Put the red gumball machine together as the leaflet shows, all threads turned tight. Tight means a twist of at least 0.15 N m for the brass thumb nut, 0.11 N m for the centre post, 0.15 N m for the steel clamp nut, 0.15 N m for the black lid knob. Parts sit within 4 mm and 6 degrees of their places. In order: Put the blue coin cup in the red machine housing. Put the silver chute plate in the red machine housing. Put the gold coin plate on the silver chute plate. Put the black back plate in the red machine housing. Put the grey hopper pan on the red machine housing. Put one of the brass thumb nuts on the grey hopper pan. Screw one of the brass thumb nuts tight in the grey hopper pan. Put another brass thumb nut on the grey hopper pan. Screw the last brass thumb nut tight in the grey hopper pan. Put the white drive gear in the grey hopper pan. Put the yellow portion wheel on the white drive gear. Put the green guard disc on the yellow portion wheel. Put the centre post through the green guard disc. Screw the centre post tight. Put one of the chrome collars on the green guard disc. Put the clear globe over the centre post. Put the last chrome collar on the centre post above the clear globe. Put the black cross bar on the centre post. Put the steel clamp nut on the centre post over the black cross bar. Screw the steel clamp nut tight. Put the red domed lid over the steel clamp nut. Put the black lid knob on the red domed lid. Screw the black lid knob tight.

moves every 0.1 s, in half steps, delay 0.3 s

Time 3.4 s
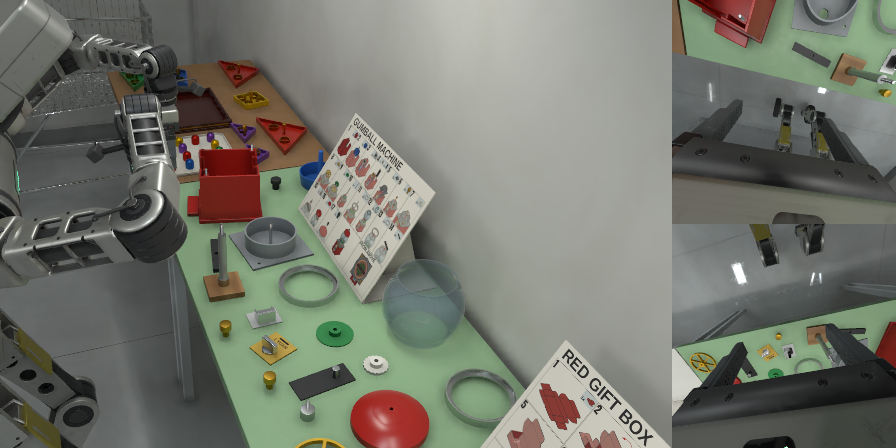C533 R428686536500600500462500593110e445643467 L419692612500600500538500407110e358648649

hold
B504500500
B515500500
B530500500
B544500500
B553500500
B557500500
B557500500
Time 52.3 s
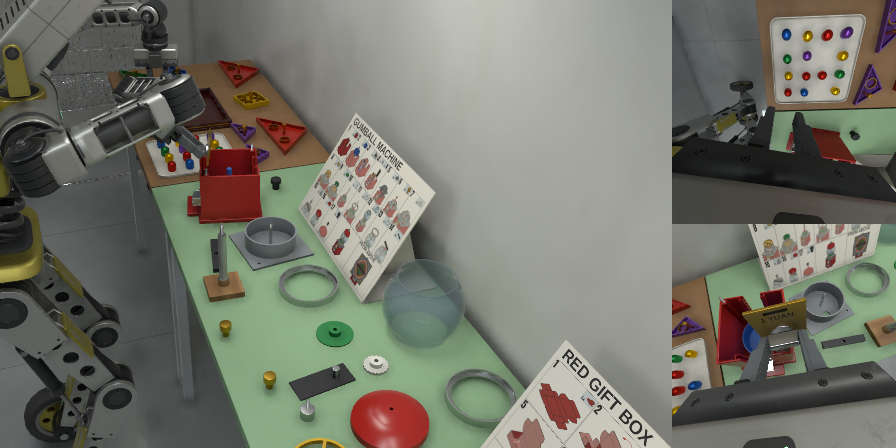C533 R431707650575566509517494402039e431647590 L394699715500600500599500513026e324656724

R490530522505500493500
R495524507
R500514500
R502506500
hold
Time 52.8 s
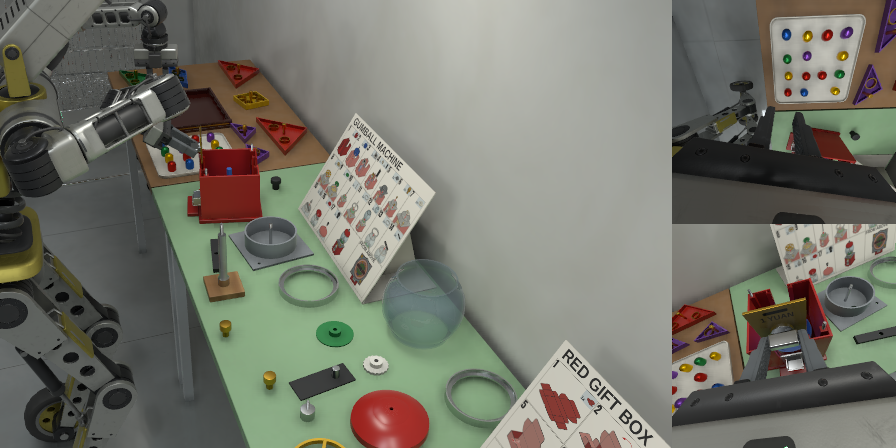C533 R427714660581557513516500401039e423653601 L394699715500600500599500513026e324656724

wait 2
R500500498
R498502498500502498500
R498506498
R498508498
R500508498
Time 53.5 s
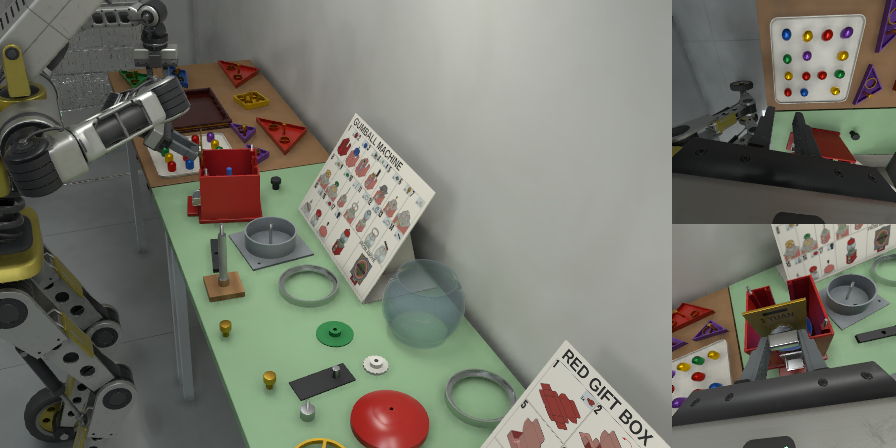C533 R427715660581557513516500401039e423654602 L394699715500600500599500513026e324656724

R500508500
R500508500
R500508500
R500506500
hold
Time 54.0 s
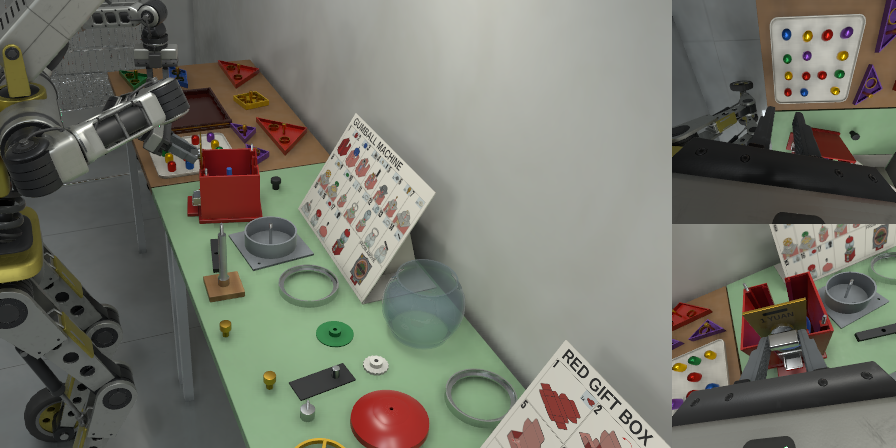C533 R427717660581557512515500401039e423655602 L394699715500600500599500513026e324656724

hold
hold
R498516500
R498532500
R498544500
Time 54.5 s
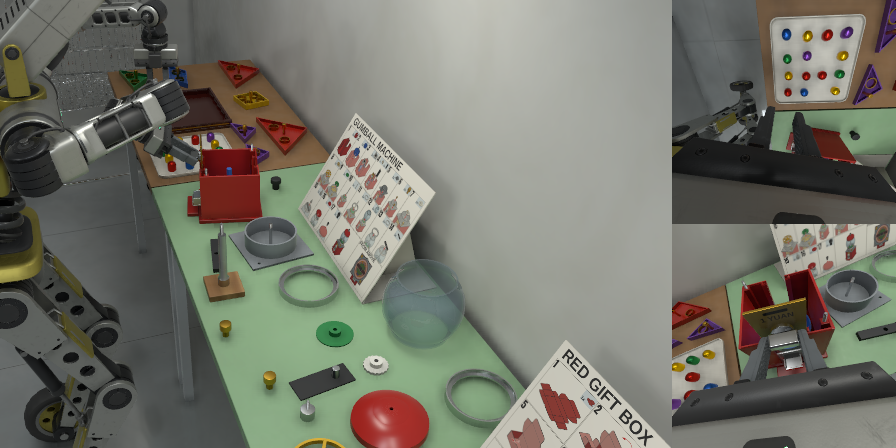C533 R427719660581557512515500401039e423656602 L394699715500600500599500513026e324656724

R498546500500500502500e501536504
R498546500e506546499
R498542500
R498532500500500500500
R498522500
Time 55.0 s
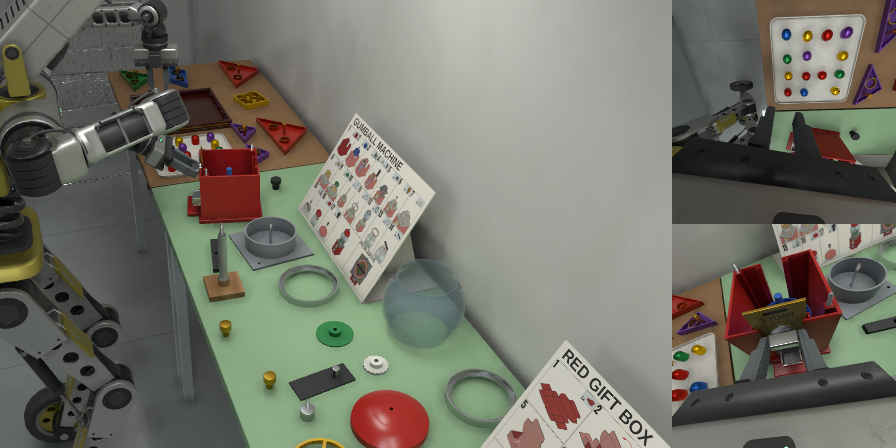C533 R427730660581558513516500401039e423665604 L394699715500600500599500513026e324655724

R498510500
hold
hold
R498502500498500500511
hold
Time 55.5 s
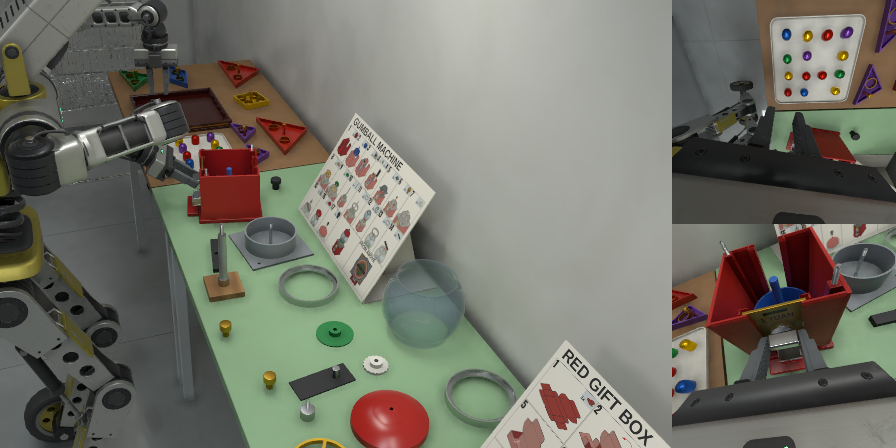C533 R427735660581557513516500401039e422668604 L394699715500600500599500513026e324655724

hold
R502500498500500500500
R495496497
R485488497
R479484498e500504500
R479484498e500510500
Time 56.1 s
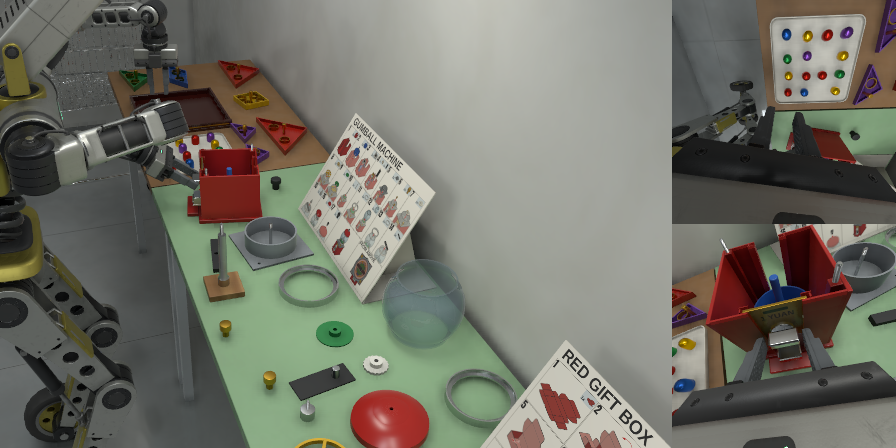C533 R426735660581558512516499401050e422668604 L394699715500600500599500513026e324655724

R485488497e500504500
Re500502500
hold
hold
hold
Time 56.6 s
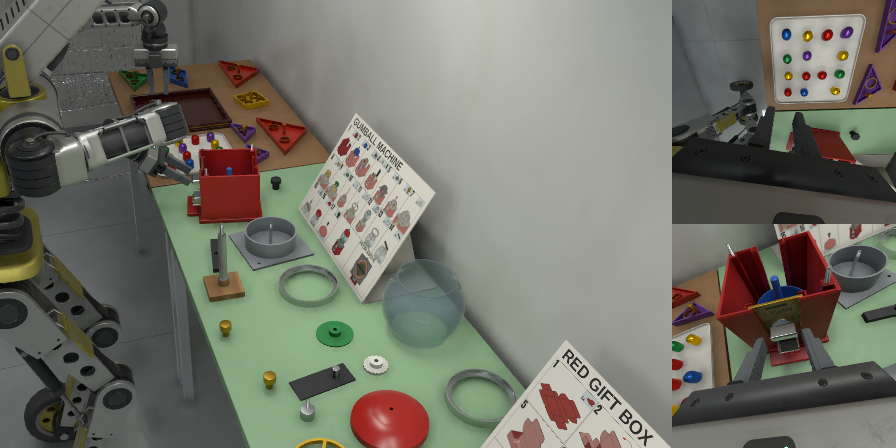C533 R422732659581558513516499401050e422669604 L394699715500600500599500513026e324656724

R487486498500500500488
R476470492e505500495
R491454473493498505500
R517446452484498511500
R535452430476496515500e548428444
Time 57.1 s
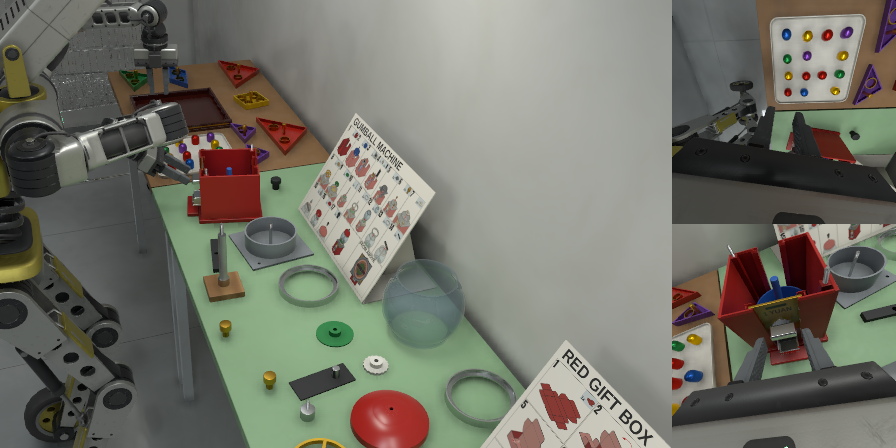C533 R420730659581558513516499401038e422669604 L394699715500600500599500513026e324656724

R544462412473494518500e544404432
R546468405469494518500e536402424
R546472401469494520500e535426411
R546478401470492522500e541458398
R548480401470492522500e536472395
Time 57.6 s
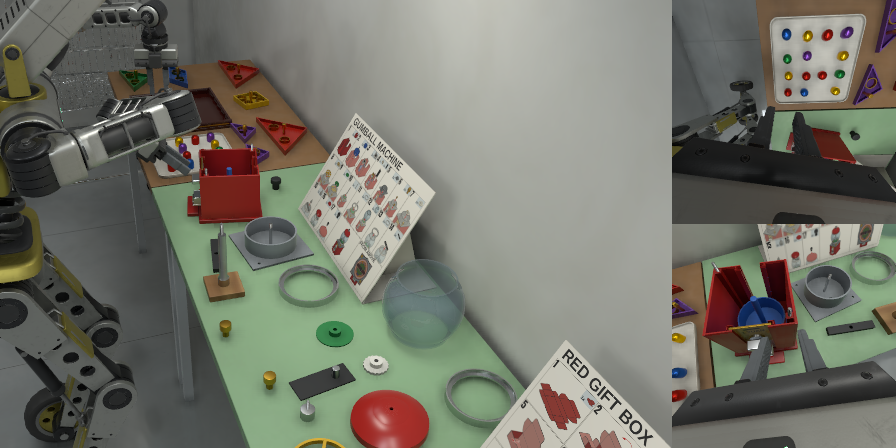C533 R427717642573569504521483404038e433650588 L394699715500600500599500513026e324656724

R548482401470492524500
R548480401470490524500
R546480401470490524500
R546480401472490524500
R546480401472490526500
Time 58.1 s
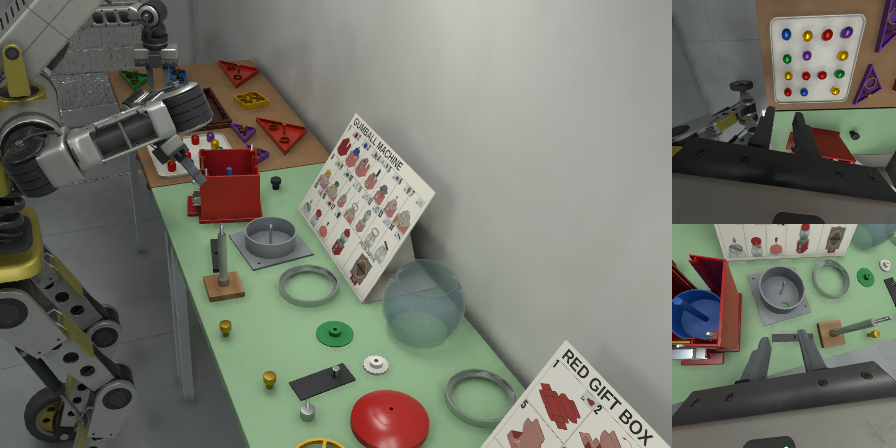C533 R440711614557582488535463414038e442642559 L394699715500600500599500513026e324656724

R546480401472488526500
R546480401474488525500e483498414
R546480401475488527500
R546486401475488527500
R546494401475488527500
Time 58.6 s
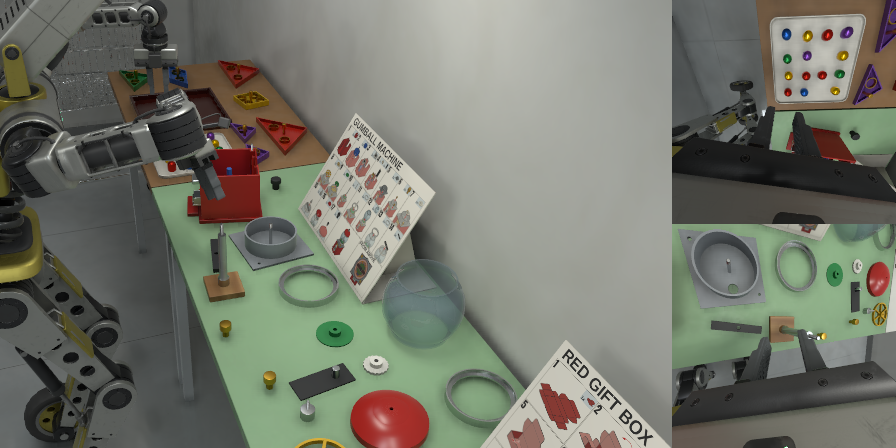C533 R452706587538588471553453429038e441641531 L394699715500600500599500513026e324656724

R546506401477488529500
R546518401477488529500
R546528403477488529500e490518469
R545532406479490529500e494518479
R545532406481490530500e497518484
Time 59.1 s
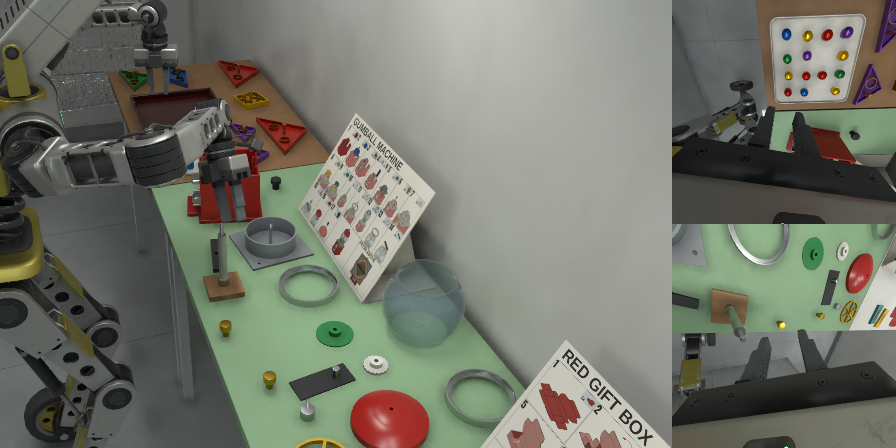C533 R465705560518587455573457446038e436646515 L394699715500600500599500513026e324656724

R543532406481488530500
R545532406481488530500
R545532408483490530500
R543532410484490532500
R542530414485490529500
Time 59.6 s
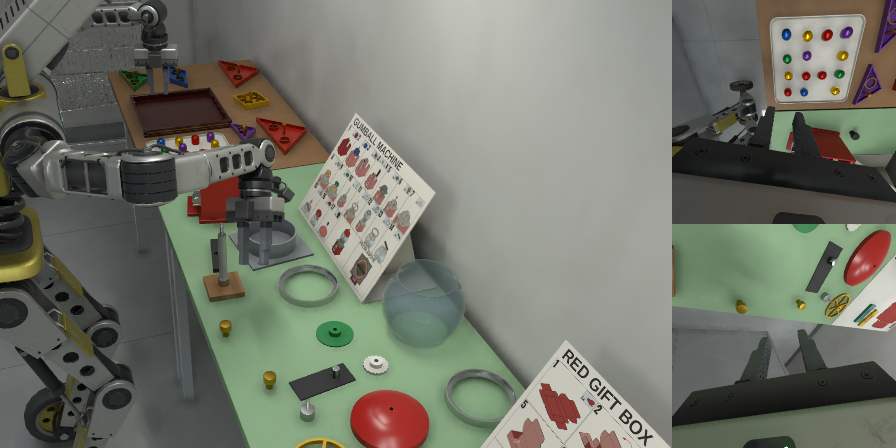C533 R477713533499580440588472461038e436651511 L394699715500600500599500513026e324656724

R538526425487492525500
R534520436488494523500
R527516452491494518500
R520512466494496511500
R511506482497498507500
